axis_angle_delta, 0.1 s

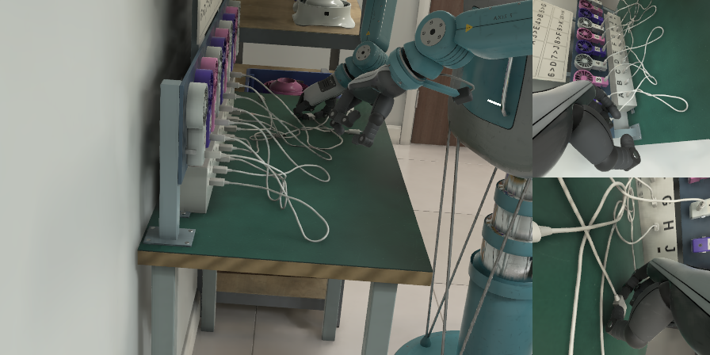R 308 -493 0, 3 -54 -84, 100 6 0, 4, tips 18 33 106, 19 60 107, 7 44 71. L 498 191 201, 48 12 -87, -22 97 1, 18, tips 17 -24 106, 17 -70 108, 7 -44 75. Base. Camera 940 1234 605, -27 -88 -39, -96 27 6

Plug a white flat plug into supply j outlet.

right position: -0.1 0.0 0.9; rotation: -0.05 0.96 0.27 0.3; gripper: 0.0; thumb: 0.2 2.2 -1.3; index: 0.3 -2.1 -1.3; middle: 0.0 0.0 -0.3
left position: 0.0 0.0 0.0; gripper: 1.8; thumb: 0.0 0.0 0.0; index: 0.0 0.0 0.0; middle: 0.0 0.0 0.0
base: 0.0 0.0 0.0
